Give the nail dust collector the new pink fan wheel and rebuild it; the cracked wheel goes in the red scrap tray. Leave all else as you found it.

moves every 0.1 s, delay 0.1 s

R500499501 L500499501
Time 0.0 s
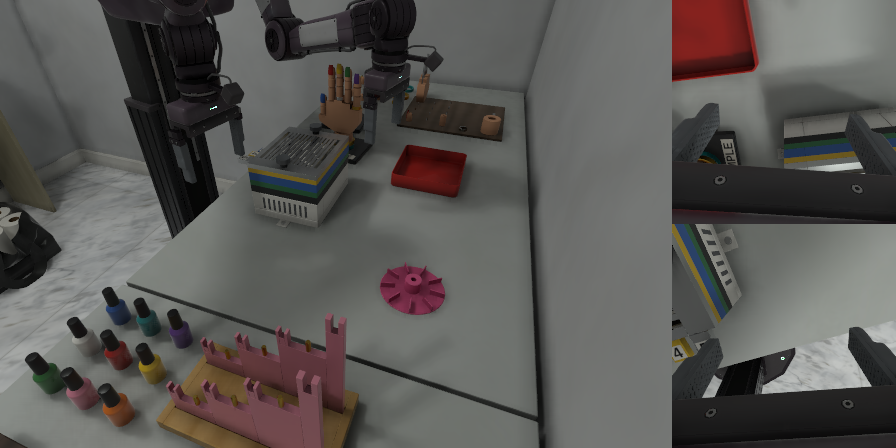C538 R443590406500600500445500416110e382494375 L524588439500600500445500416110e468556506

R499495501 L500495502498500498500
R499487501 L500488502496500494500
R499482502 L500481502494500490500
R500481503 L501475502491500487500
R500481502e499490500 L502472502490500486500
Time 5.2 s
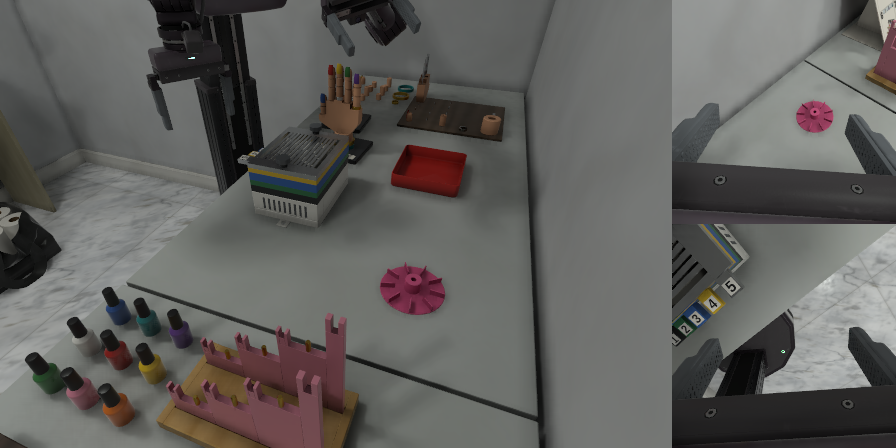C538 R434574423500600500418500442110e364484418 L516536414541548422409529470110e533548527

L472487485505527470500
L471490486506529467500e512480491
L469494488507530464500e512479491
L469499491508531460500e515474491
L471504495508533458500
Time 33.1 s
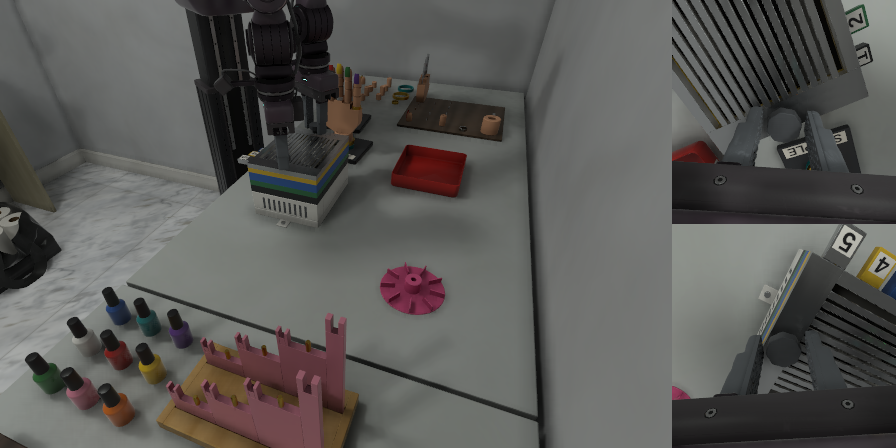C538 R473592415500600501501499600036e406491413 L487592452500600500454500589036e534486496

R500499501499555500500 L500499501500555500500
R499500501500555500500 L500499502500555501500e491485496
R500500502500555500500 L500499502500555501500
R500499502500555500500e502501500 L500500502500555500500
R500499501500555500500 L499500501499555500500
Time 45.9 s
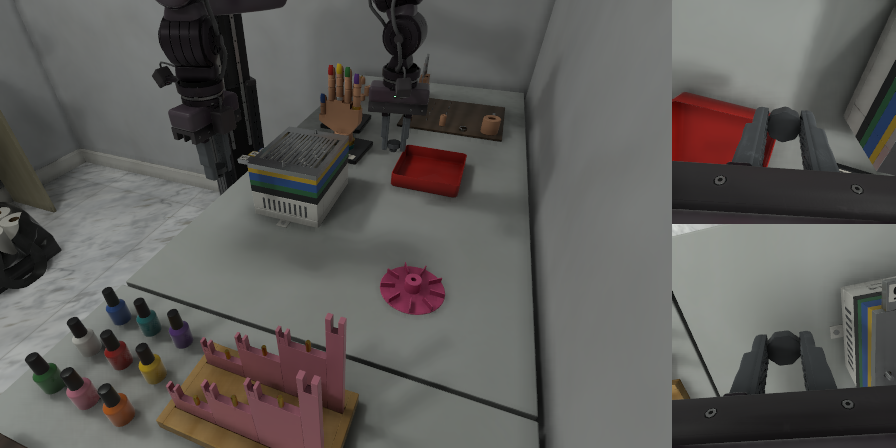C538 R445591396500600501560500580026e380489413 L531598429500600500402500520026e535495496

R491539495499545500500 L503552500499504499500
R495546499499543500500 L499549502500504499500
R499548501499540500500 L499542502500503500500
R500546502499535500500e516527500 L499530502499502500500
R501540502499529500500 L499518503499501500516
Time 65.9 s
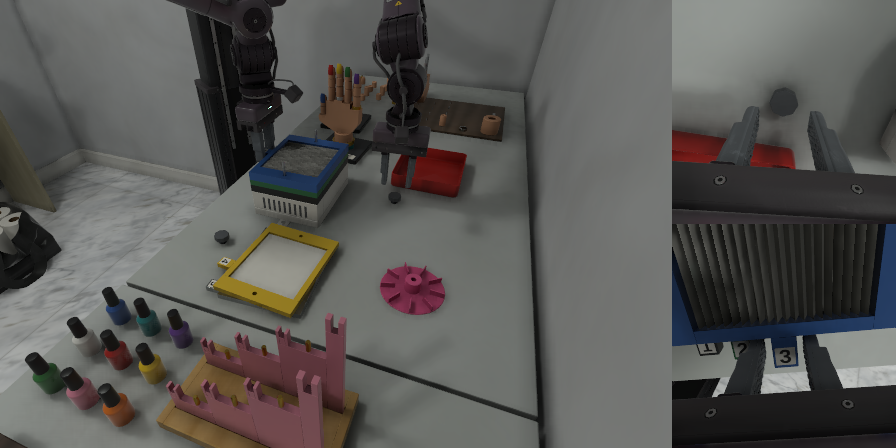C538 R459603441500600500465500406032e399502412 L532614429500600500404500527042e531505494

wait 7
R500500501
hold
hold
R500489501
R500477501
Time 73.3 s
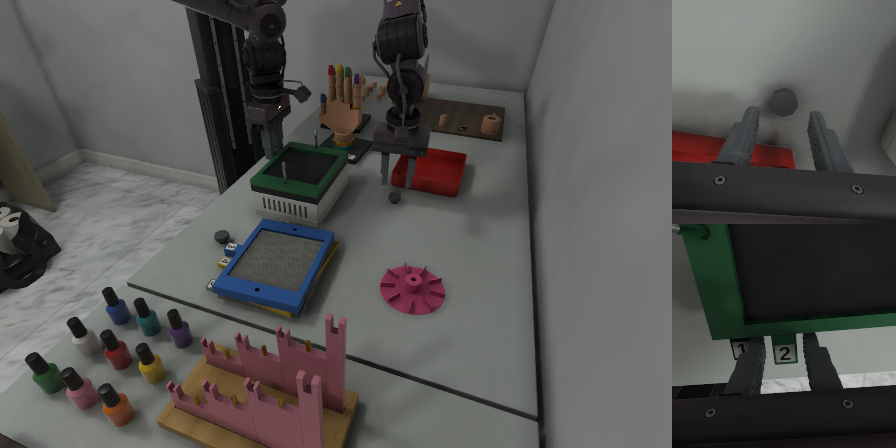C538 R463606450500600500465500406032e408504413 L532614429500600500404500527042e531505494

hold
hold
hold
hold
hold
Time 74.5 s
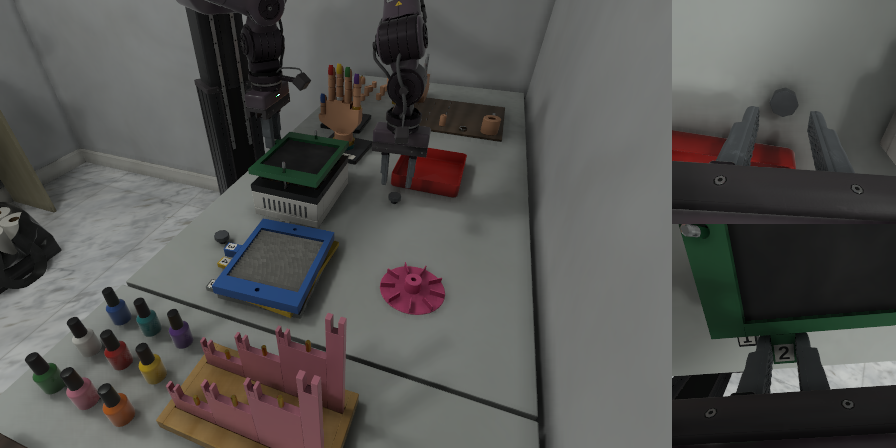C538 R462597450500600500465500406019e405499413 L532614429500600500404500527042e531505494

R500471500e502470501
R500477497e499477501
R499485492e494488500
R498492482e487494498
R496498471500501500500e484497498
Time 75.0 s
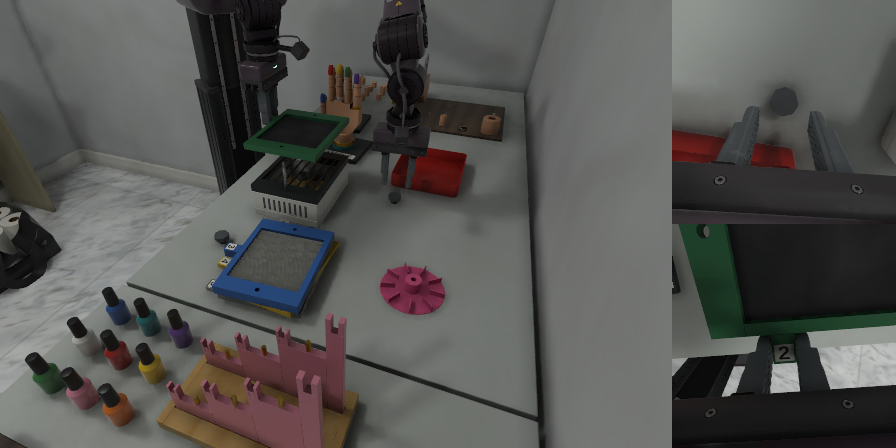C538 R462585447500600500465500406019e403489412 L532614429500600500404500527042e531505494

R495500460500502500500e481498498
R495500452e478498498
R494500448499502499500e480498499
R494500448
R494499448499502500500
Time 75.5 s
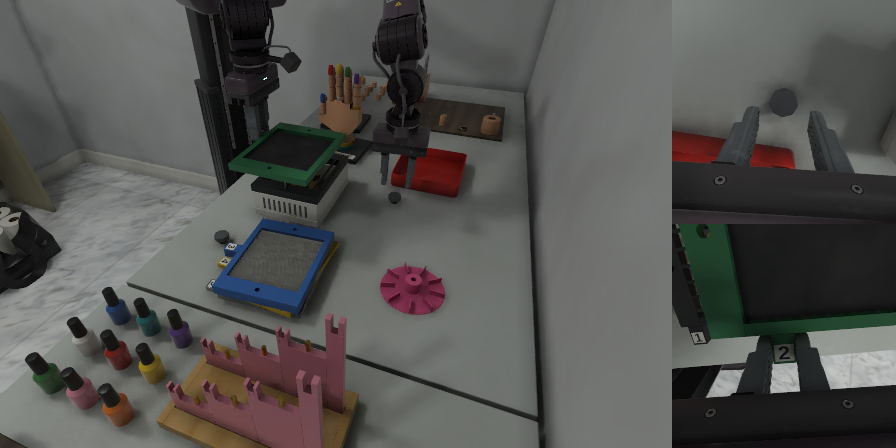C538 R460585422500600501462501407019e391487412 L532614429500600500404500527042e531505494

R494501448
R495503449499502500500
R495508453
R496521464499501500500
R498534477
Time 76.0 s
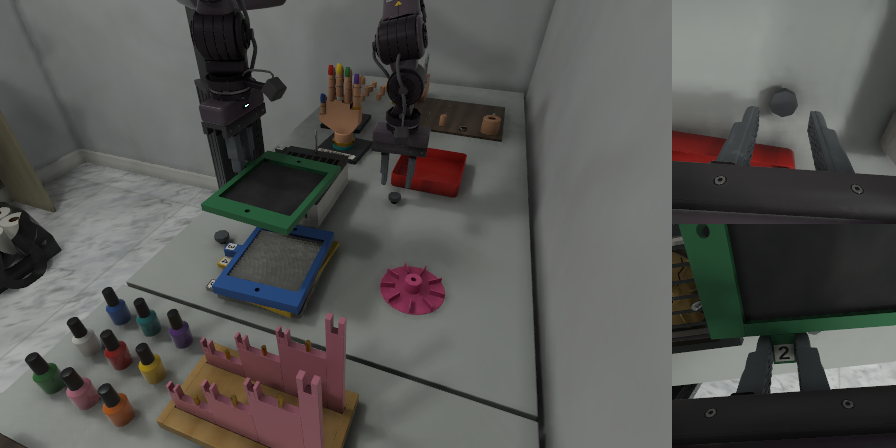C538 R457588394500600501460501408019e392490411 L532614429500600500404500527042e531505494

R499543490
R500545498
R500538502
R500528503
R500514502
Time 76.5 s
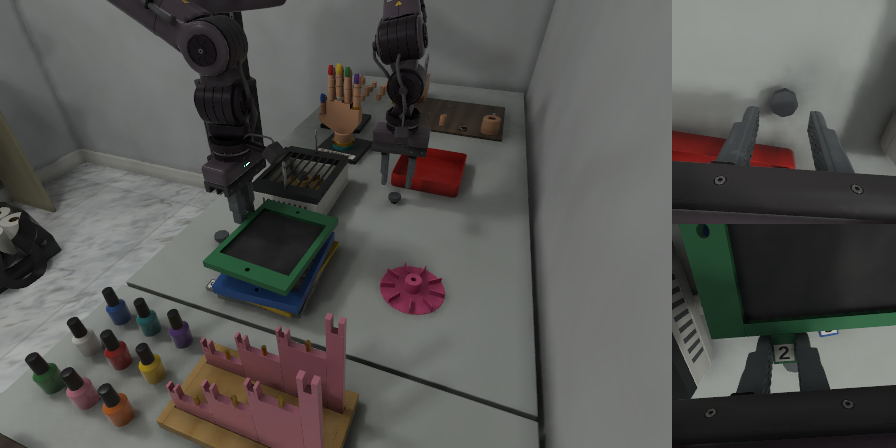C538 R457611390500600501460500409019e397502412 L532614429500600500404500527042e531505494

R500503502
hold
hold
hold
R500502502
R500505502
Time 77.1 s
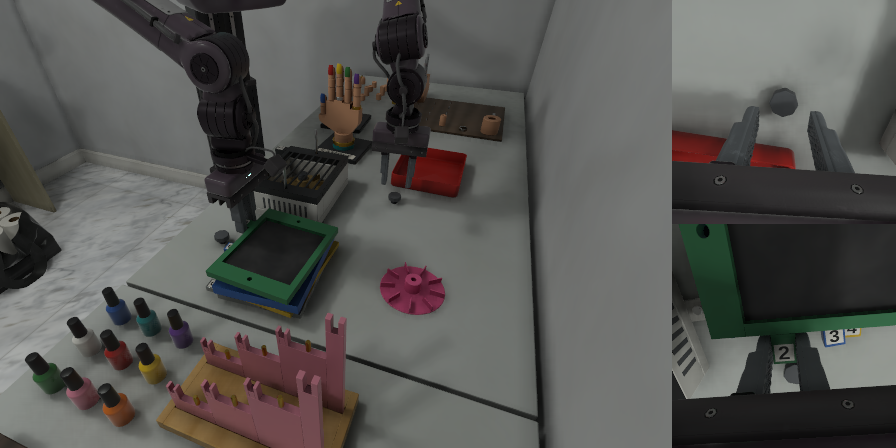C538 R457613390500600500459500409019e398503412 L532614429500600500404500527042e531505494

R499506502
R499505501500500500513
R499503501
hold
hold
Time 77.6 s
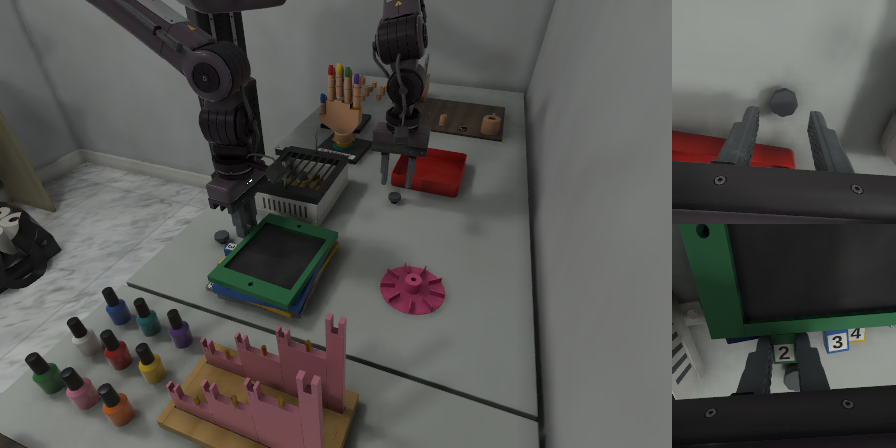C538 R456616390500600500460500409019e398504412 L532614429500600500404500527042e531505494

hold
R500499502
R500497502
R500486502e502491499
R500472503
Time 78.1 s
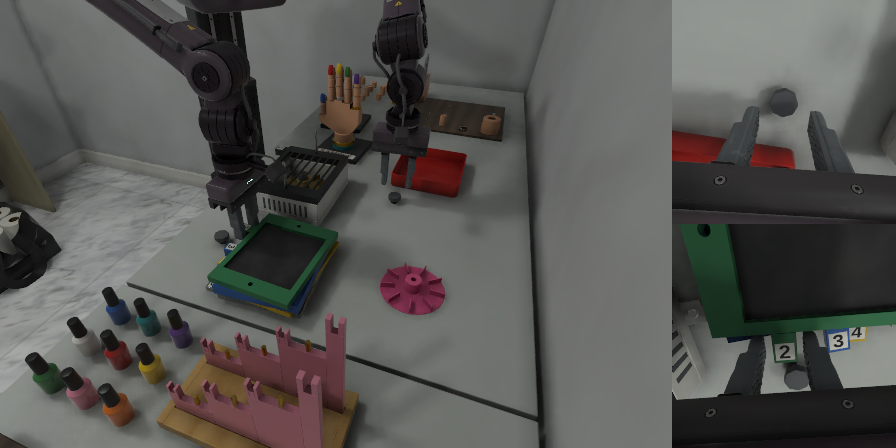C538 R457614390500600501459501409032e398503412 L532614429500600500404500527042e531505494

R501463512
R503462524
R505474538500499500500
R506489549500498500500
R508497553e508499500
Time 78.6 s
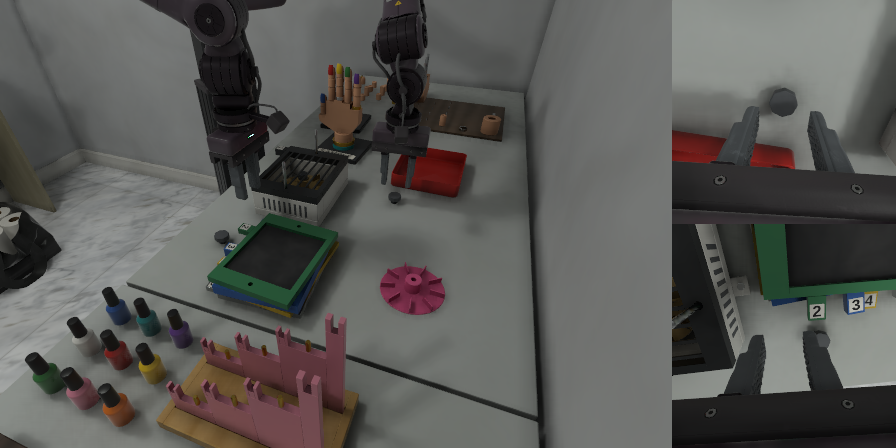C538 R458599405501600500461500408032e392496411 L532614429500600500404500527042e531505494

R508499553
R508500553500499500500
R507500554500498500500
R507499554
R507500553501499500500e526507504
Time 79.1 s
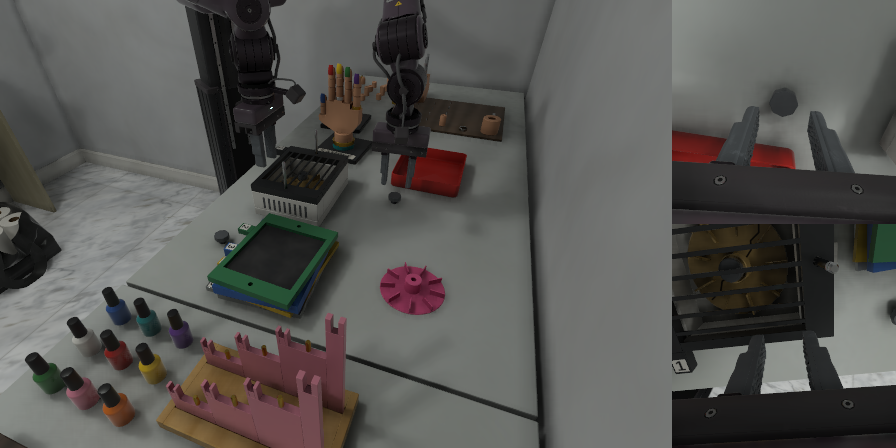C538 R463599434500600500463500407032e400498412 L532614429500600500404500527042e531505494

R507499552501498500500e528506505
R506500549e530505507
R505502539500499500500e527508508
R503506529
R502515517
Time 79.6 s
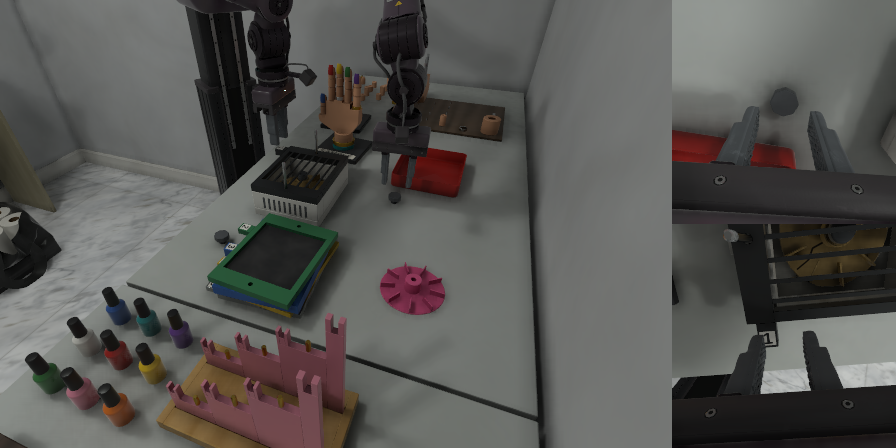C538 R466600457500600500465500406032e414502415 L532614429500600500404500527042e531505494

R500522507
R499522502
R499518501
R499510501
R500502501
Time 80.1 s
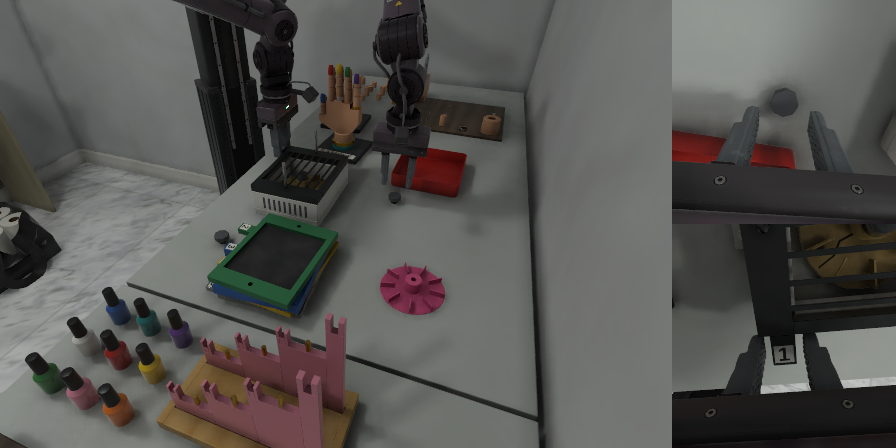C538 R466610459500600500465500406032e416508416 L532614429500600500404500527042e531505494

hold
R499499500500500500468
hold
hold
hold
hold
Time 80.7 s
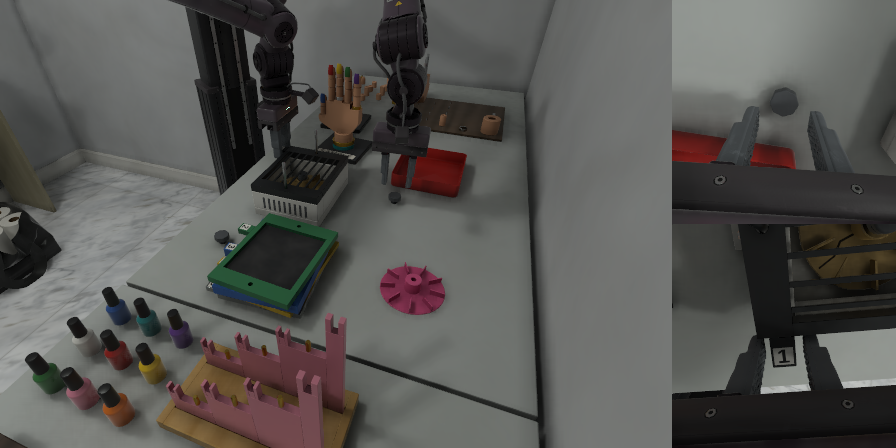C538 R466610459500600500465501406032e415508416 L532614429500600500404500527042e531505494

hold
R500500501
hold
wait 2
R499489501
R499478501
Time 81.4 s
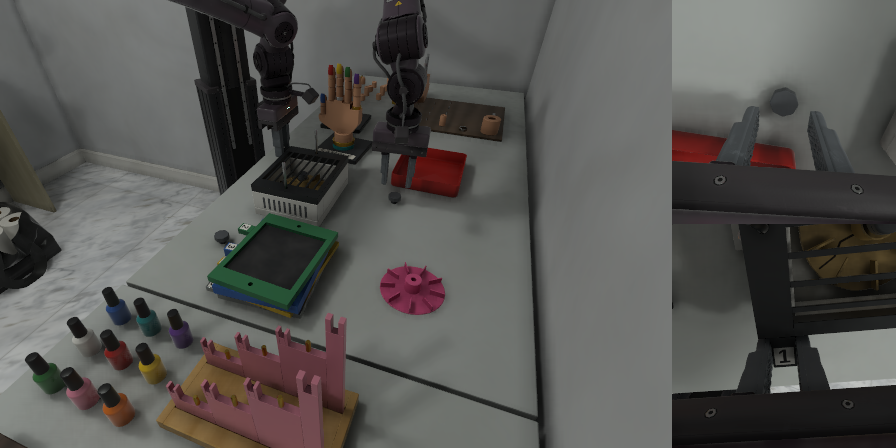C538 R466610459500600501465501406019e415507416 L532614429500600500404500527042e531505494

R500471501e498483497
R500470501e500480498
R500470501
R499471501
R499472500e499478499 Le497503498
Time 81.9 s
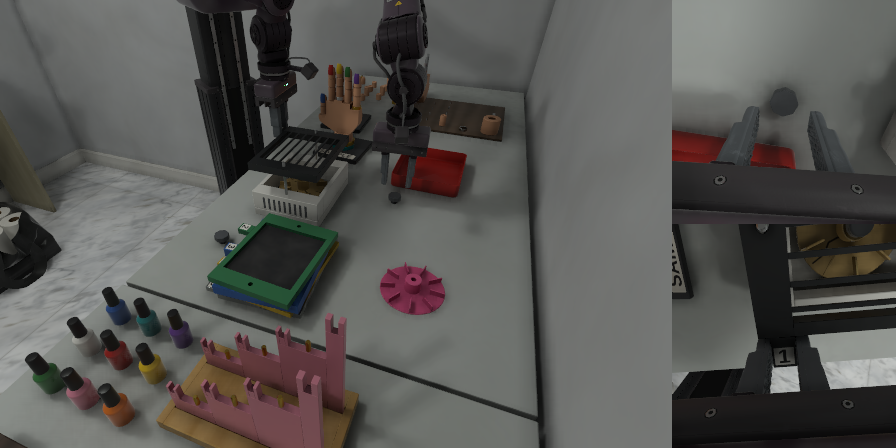C538 R466595459500600501465501406019e414498415 L532614429500600500404500527042e531505494

R499475499e501473501
R499482495e497479500
R498489489e490490498
R496495477500499500500
R495498466
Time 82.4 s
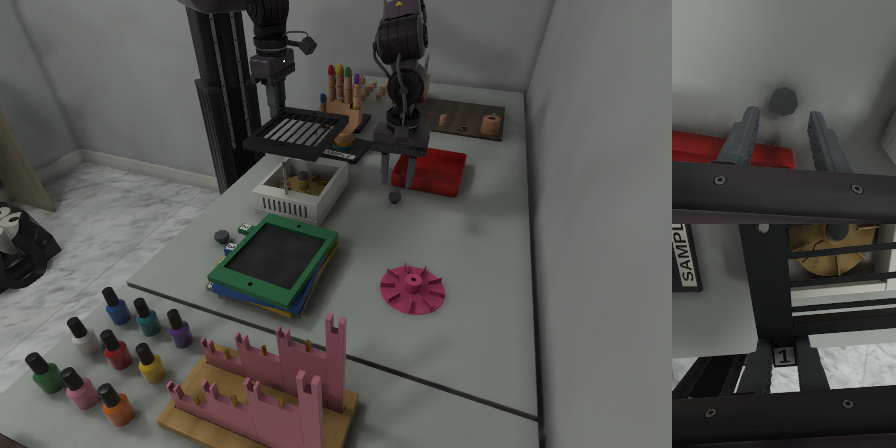C538 R465585455500600501465501406019e409489414 L532614429500600500404500527042e531505494

R493500457499499500500
R492501452499499500500
R492500450499499499500
R492499450499498500500e481494499
R492500450
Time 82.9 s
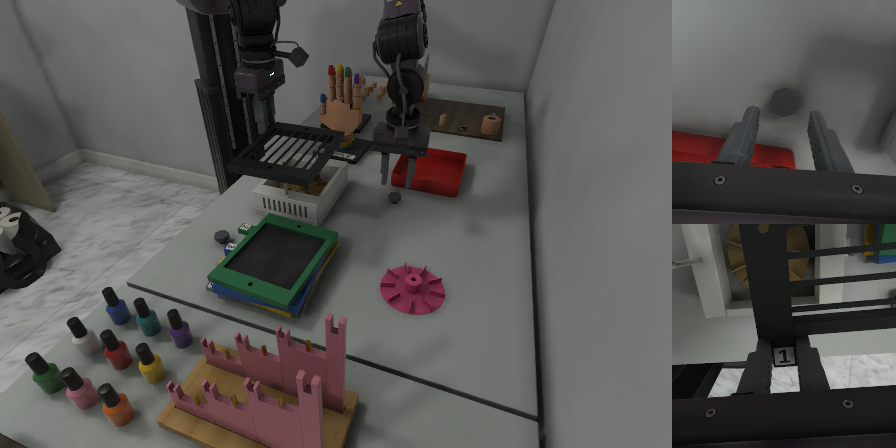C538 R462585430500600501467501405019e395487412 L532614429500600500404500527042e531505494

R493500450499499500500
R493501450499499499500
R493504452499499499500
R494516460499499500500
R496529472
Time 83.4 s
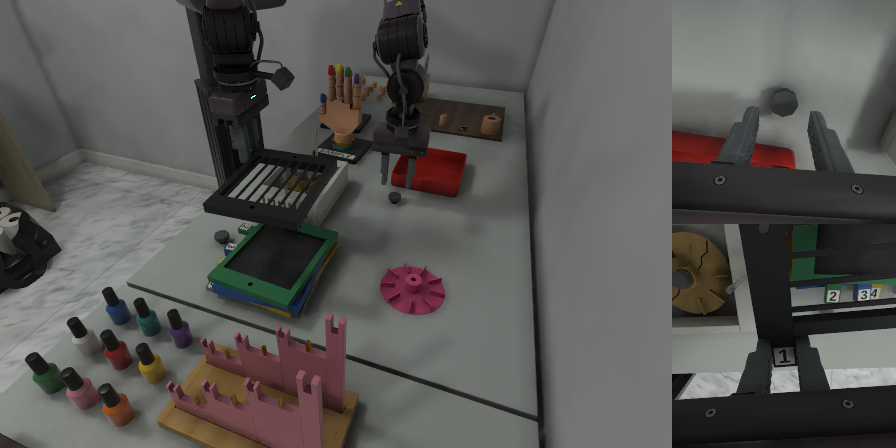C538 R458587402500600501470501405019e391488412 L532614429500600500404500527042e531505494

R498539486
R499543496
R500537502
R500527502
R500513502
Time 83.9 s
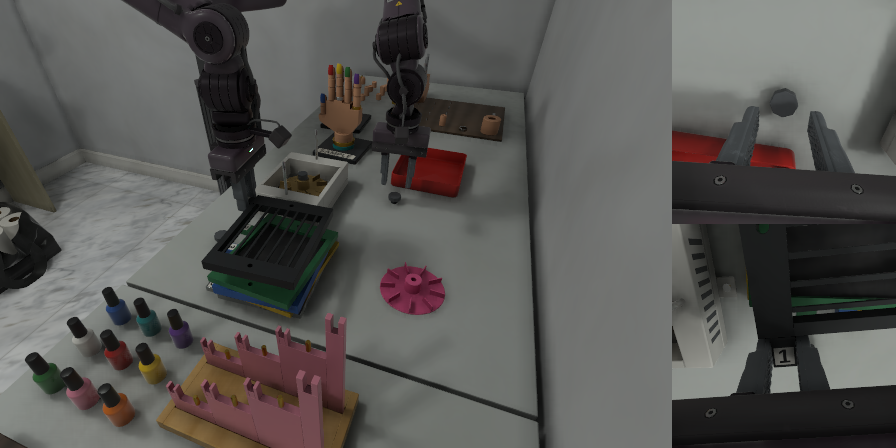C538 R457608396500600500470500405019e396499411 L532614429500600500404500527042e531505494

hold
hold
hold
R500499501
R500501501
R500504502
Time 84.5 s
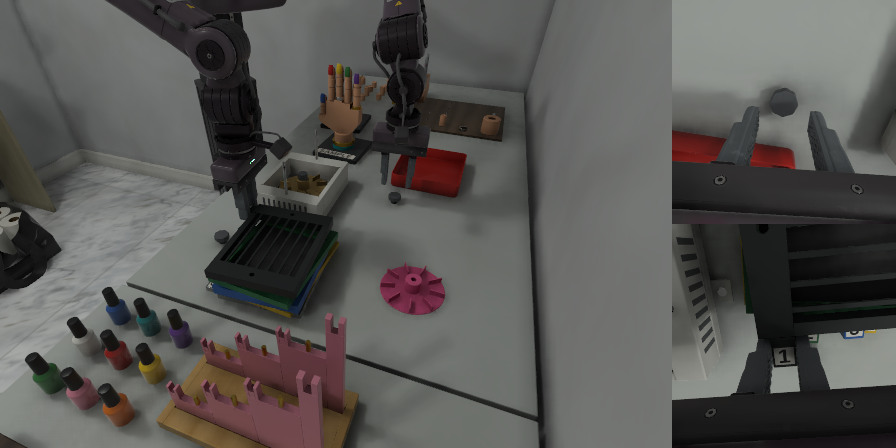C538 R457610396500600500470500405019e396500411 L532614429500600500404500527042e531505494

R500505502
R500505501500500500500
R499504501500500500513
hold
R499500502500500500500
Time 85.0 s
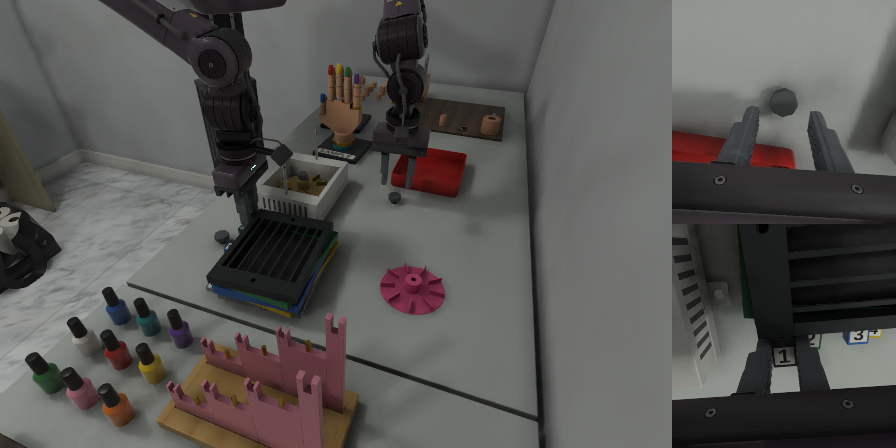C538 R457613396500600500470500405019e396502412 L532614429500600500404500527042e531505494

hold
R500499501
hold
R500492501
R500480501
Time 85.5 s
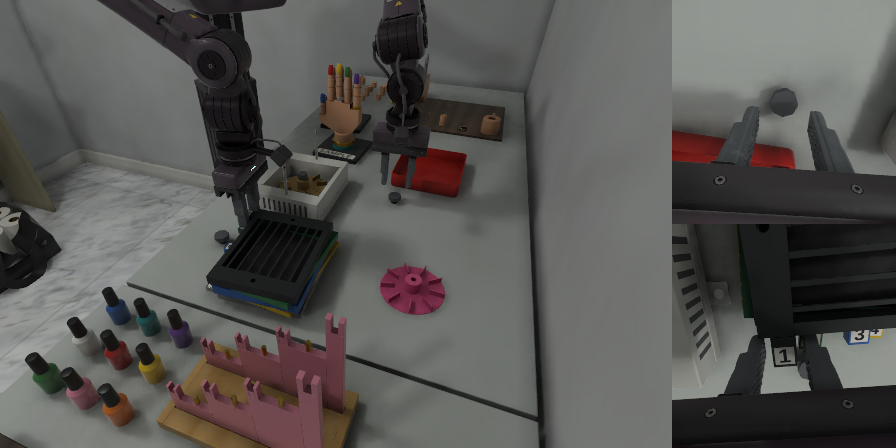C538 R457612396500600501470501405032e396501412 L532614429500600500404500527042e531505494

R500467502e497482498
R501456503e495475499
R505453509
R511457520500501500500
R518469531
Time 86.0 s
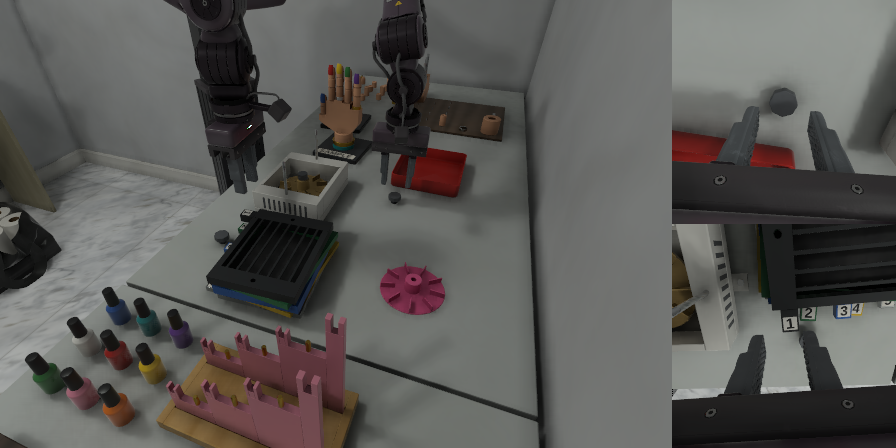C538 R459590400501600500470500405032e392490411 L532614429500600500404500527042e531505494

R524484539500501501500
R527495544500502501500
R527499545500502500500e532502504
R525499543500502500500e532501505
R523499540500502500500e531503506
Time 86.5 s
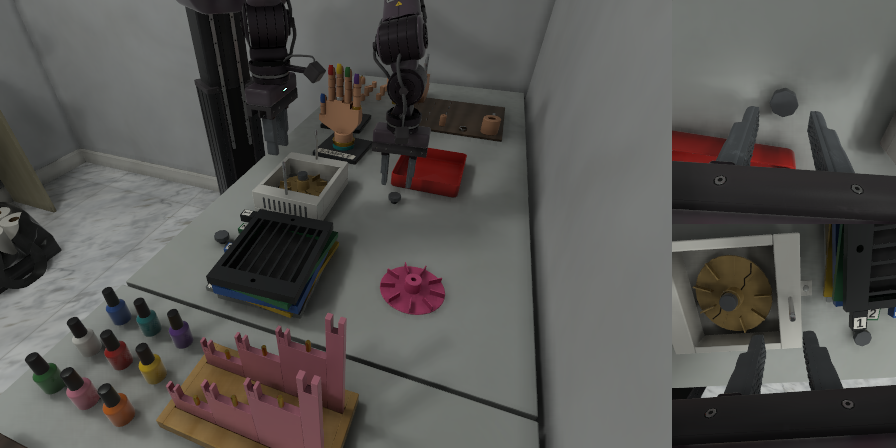C538 R473586422500600500467500406032e405489413 L532614429500600500404500527042e531505494

R519503533
R513510524
R508518514
R503528506500501500500
R500531502
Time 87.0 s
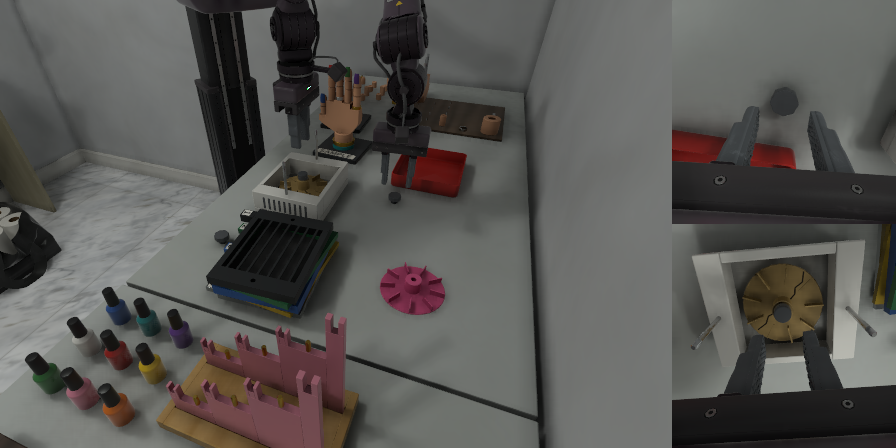C538 R480594433499600500465500406032e415495415 L532614429500600500404500527042e531505494

R499528501
R499520501
hold
R499501501500500499500
hold
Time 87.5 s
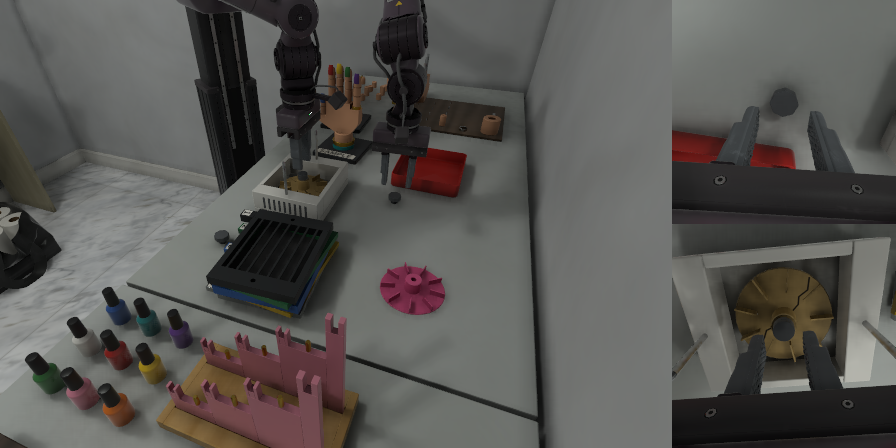C538 R480603434500600500465500406032e417500416 L532614429500600500404500527042e531505494

hold
R499509500
R499519500e506510503
R499520501e508510504
R500515501e506507503
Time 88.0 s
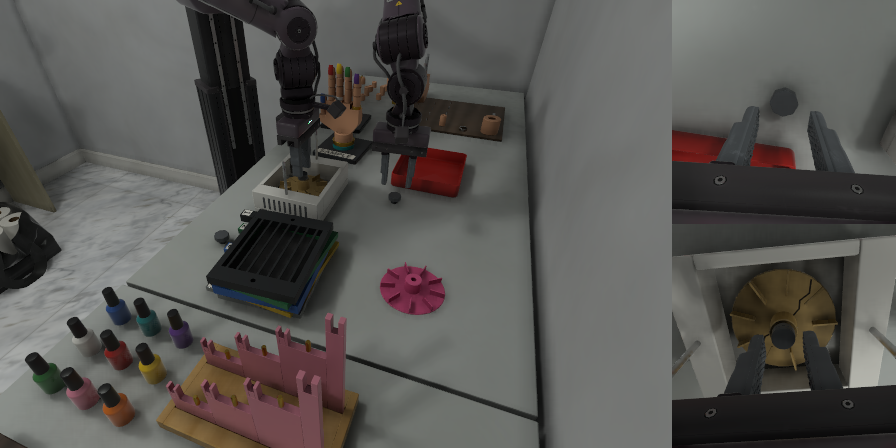C538 R480610433500600500465500406032e418503416 L532614429500600500404500527042e531505494

Re504505502
R499502501
R499499500
R498500501500500500468
R499499501
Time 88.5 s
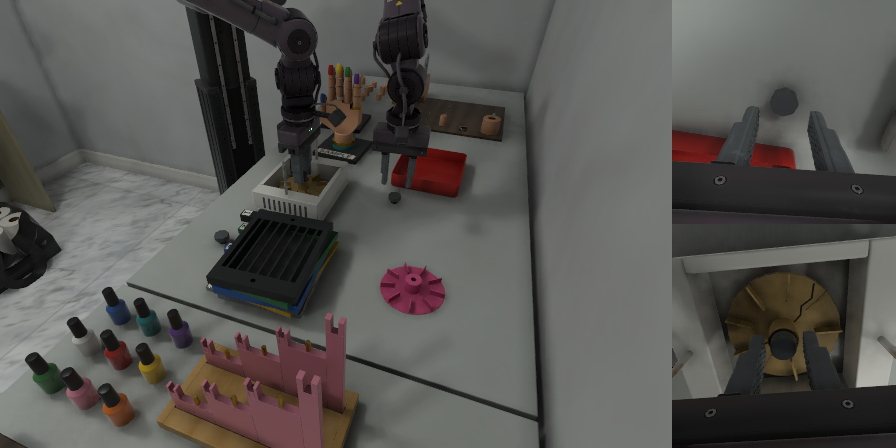C538 R480612433500600500465500406032e418505417 L532614429500600500404500527042e531505494

hold
hold
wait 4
R500495500
R499490500
R500486500
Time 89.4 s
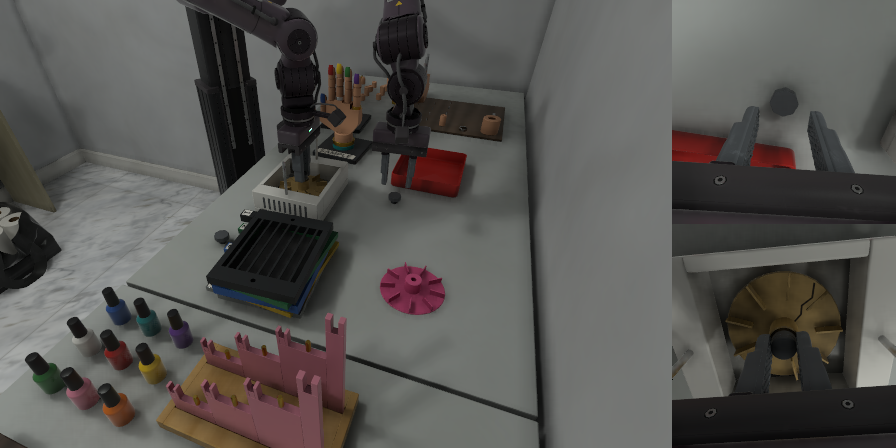C538 R480612433500600500465500406021e418504416 L532614429500600500404500527042e531505494

R499485501
R499481502
R500473501
R499464501e497480497
R499458499e495475498 L499497501
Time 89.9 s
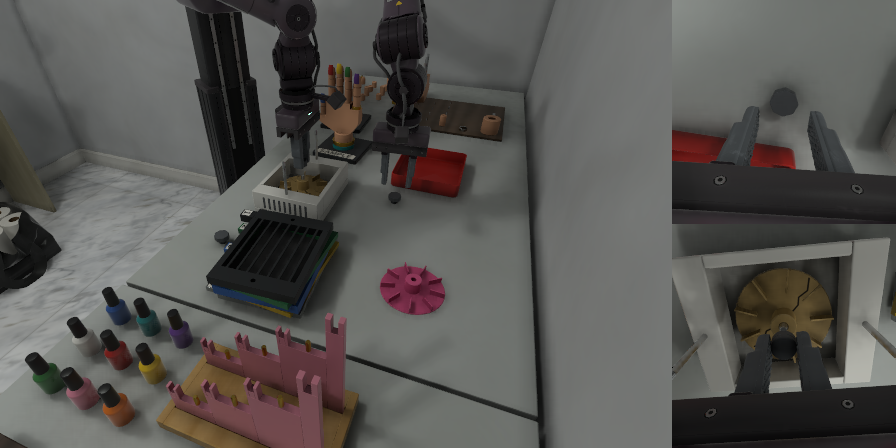C538 R480600433500600500465500406021e415497415 L532614429500600500404500527042e531505494

R495463494 L499485502
R490473486e489480498 L499471502
R483484475e483481497 L499458501
R478493467e477486496 L495451501500500500494
R474497461 L485451503
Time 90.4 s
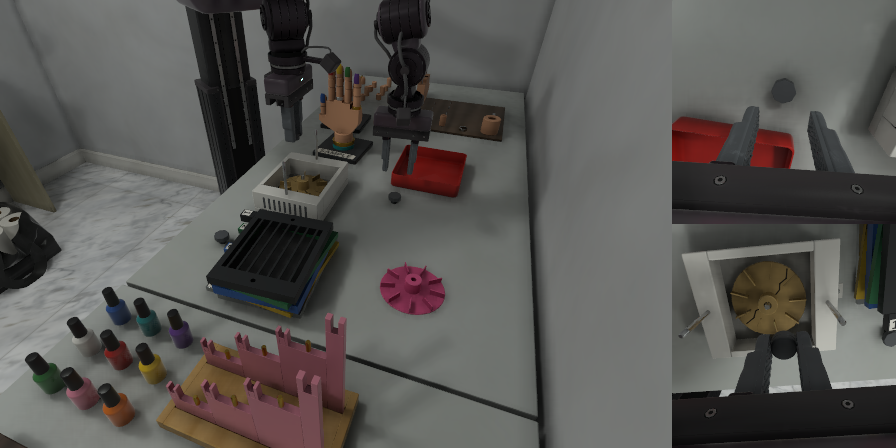C538 R475585425500600500465500406021e406486413 L532600429500600499404500527042e535495497

R473497458 L472458504
R473497457 L460471505
R472498457 L451485506
R473497458 L447494506
R474497460e487496500 L447498506e484501486
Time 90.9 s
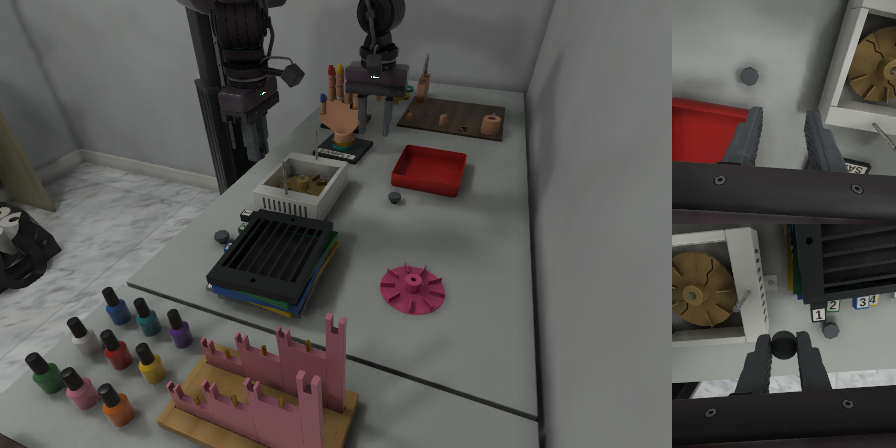C538 R460584401500600501465501406021e391485412 L512584431500600499404501527036e534488496

R479497467 L447500506e481499484
R485497477 L448499506e476494482
R492498490 L456500507e479496485
R498499498 L466501506e483502488
L478508504e486507490
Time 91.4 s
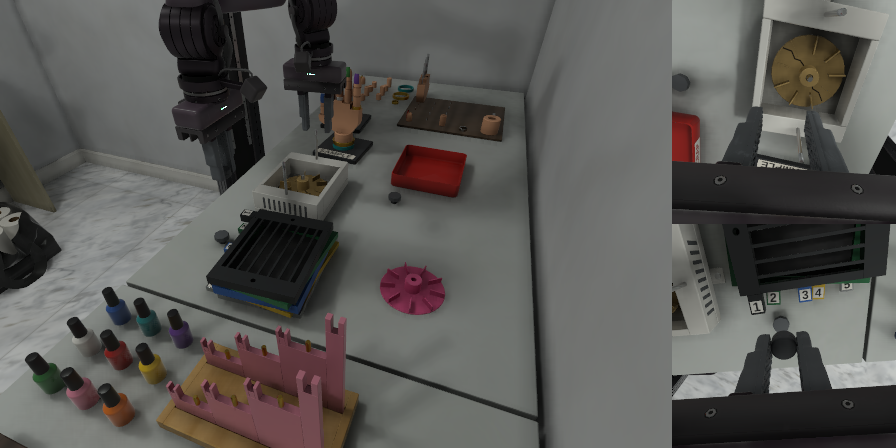C538 R451583388500600501465501406021e388484412 L485584433501600500404501527036e524487489

L487516503
L495527502
L499535501
L500534501
L500527502
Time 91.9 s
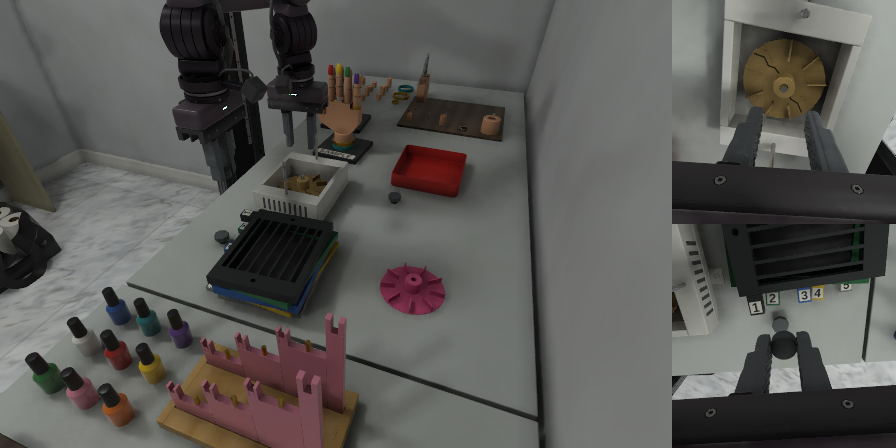C538 R452583387500600500465500406021e388484412 L480597434500600500404500527036e521496486

R500498502 L500514502
L501504502
hold
hold
L500499501
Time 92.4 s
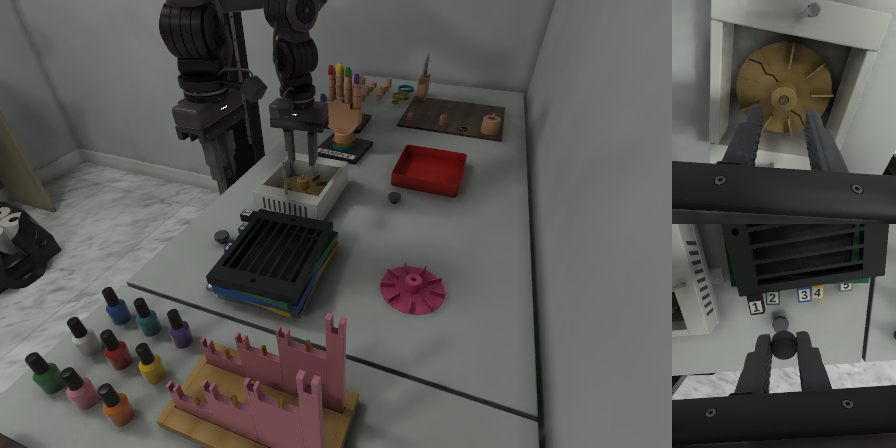C538 R452583388500600500465500406021e388484412 L480603434500600500404500527036e520498486

hold
L500504501
L500514500501500500500
L499522500
L499524501
